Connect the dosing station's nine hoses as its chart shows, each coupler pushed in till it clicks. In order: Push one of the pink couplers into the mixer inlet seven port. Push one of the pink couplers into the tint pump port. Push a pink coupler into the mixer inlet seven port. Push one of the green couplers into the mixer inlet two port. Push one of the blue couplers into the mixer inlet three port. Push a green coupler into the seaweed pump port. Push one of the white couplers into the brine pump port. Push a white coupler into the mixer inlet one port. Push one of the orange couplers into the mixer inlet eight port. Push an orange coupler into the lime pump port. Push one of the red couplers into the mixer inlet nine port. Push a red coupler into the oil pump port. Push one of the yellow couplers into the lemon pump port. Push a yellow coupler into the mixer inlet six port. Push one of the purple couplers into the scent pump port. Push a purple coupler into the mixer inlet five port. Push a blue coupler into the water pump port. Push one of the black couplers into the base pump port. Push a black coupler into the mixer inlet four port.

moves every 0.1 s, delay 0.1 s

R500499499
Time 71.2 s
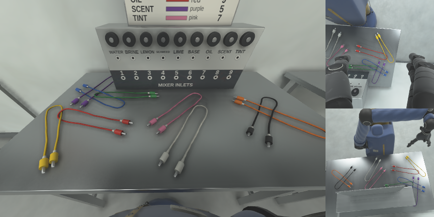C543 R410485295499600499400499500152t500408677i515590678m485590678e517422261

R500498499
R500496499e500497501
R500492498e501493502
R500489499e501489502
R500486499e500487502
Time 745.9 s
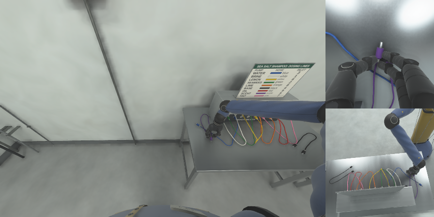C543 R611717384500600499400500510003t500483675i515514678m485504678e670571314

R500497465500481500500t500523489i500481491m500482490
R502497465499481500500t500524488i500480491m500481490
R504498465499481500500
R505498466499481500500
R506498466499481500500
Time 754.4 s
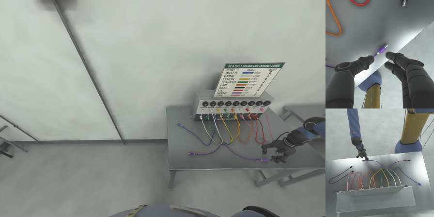C543 R696700335501600502566501425028t500474677i515525678m485525678e696558240

hold
hold
hold
R498498499
hold
hold
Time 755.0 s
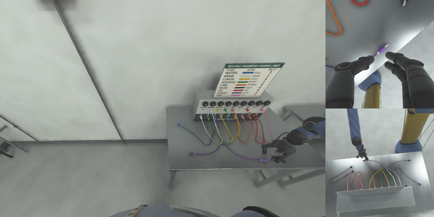C543 R696700335501600501566500425028t500474677i515525678m485525678e696558240

hold
R499498499500513500500
R499498499501528500500
R498498499501538500500
R498498499500544500500
R499499499500547500500
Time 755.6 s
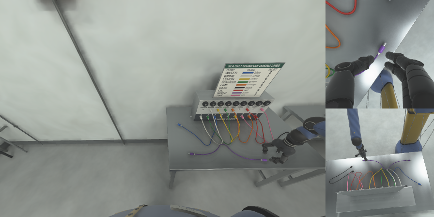C543 R696700335501600501527501404028t500474677i515525678m485525678e696558241

R499499499501548500500
R499498499501548500500
R499498499501548501500
R499498499501548501500
R499498499500548500500
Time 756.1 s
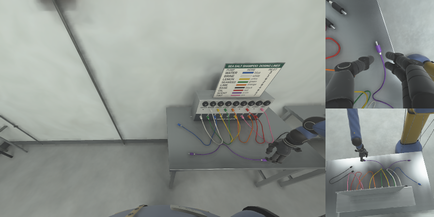C543 R696700335501600501449502414028t500474677i515525678m485525678e696558240

R499498499500548500500
R499498499501548500500
R499498499501548500500
R499498498501548500500
R499498499501548501500
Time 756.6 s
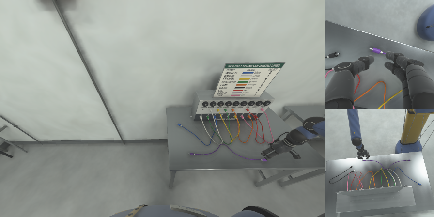C543 R696700335501600501401501488028t500474677i515525678m485525678e696558240

R499498499501547501500
R498499499500547500500
R498498499500545500500
R499498500501541500500
R499498499501528500500
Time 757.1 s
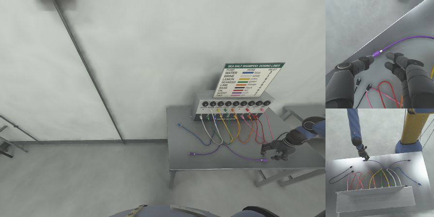C543 R696700335501600501428500569028t500474677i515525678m485525678e696558241

R499498498500512501500
hold
hold
hold
hold
hold
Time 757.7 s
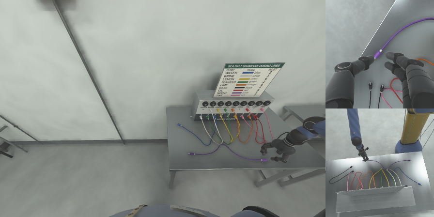C543 R696700335501600501448499585028t500474677i515525678m485525678e696558241

R498499499
hold
hold
R499498499500500499500
R500497499502503498500
R501497498504506497500
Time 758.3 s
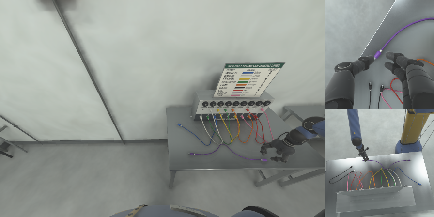C543 R696700335501600501448500586028t500474677i515525678m485525678e696558241

R502496496507509495500
R503496497508510493500
R504497496508511492500
R505498497508512492500
R505498496508512492500
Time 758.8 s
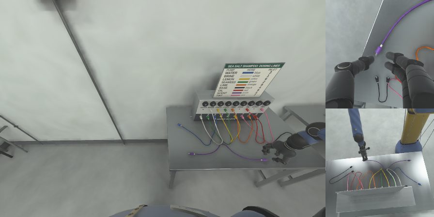C543 R698699334514598512464494593028t500474677i515524678m485525678e696556234

R505498496507512491500
R505498497507512490500
R505498498507511490500
R504498497506511490500
R504498497505511491500
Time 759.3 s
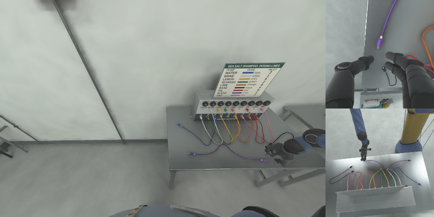C543 R703699333534592519484486598028t500474677i515524678m485525678e696555230

R502498498504509492500
R501498498503507494500
hold
R499498499500501498500
R499498499500500499500
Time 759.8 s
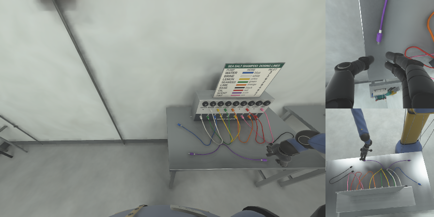C543 R704699332545587518495482598028t500474677i515524678m485525678e696556233

hold
hold
hold
B502509500
B504524500
B505533499
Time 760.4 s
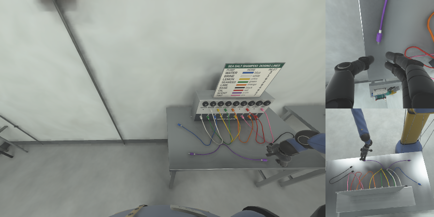C543 R704699333545587518495482598028t500474677i515524678m485525678e695556234

B505533499
B504524500
hold
hold
hold
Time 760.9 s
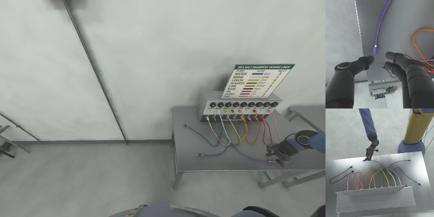C543 R706697332546587518495482598028t500474677i515524678m485525678e700556233

hold
hold
hold
hold
hold
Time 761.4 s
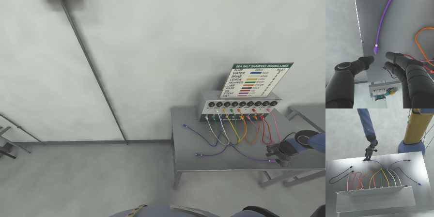C543 R704698332546587518495482598028t500474677i515524678m485525678e696556234

hold
hold
R500498499501503497500
R500497499502506495500
R501498499503509492500
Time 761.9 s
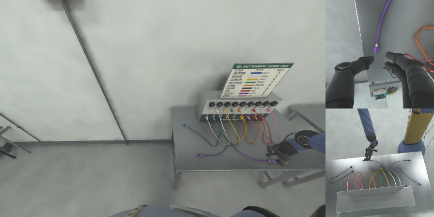C543 R705699332547586518496481598028t500474677i515524678m485525678e696556235

R504498497503511490500
R505499498503512488500
R505499498502513488500
R505499499502513488500
R505499499501513488500
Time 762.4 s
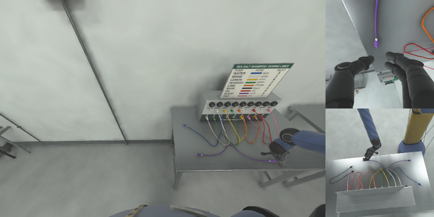C543 R708698331564576511512476596028t500474677i515524678m485525678e696562248

R505503498500513488500
R503508499500512488500
R501512500499509490500e486521549
R499513500499505494500e487513538
R499507500e492506521
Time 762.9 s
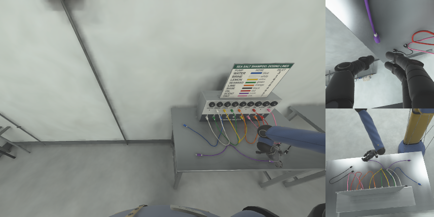C543 R711702330578562497526471592028t500474677i515524678m485525678e690573271

R499501498500501498500
R499498497500501499500
hold
R498500500t500501500
R499506501t500505498i500497499m500497499
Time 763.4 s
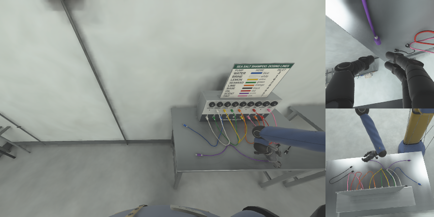C543 R711704330580560495528470591028t500474677i515524678m485525678e688574277

R499512501t500503500i500498500m500497500
R499518501500500501500t500505499i500496499m500496499
R499520501t500508497i500493498m500493498
R500519500500501501500t500499500i500500501m500500501
R498516500i500502501m500502501
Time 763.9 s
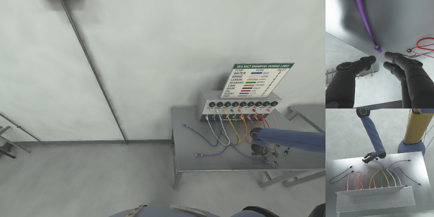C543 R712714331579560494528471591014t500482674i515519677m485519677e686579280

R498510500t500495502
R498505499
R499502499
Rt500501501i500496500m500496500
Rt500502501i500495500m500495500
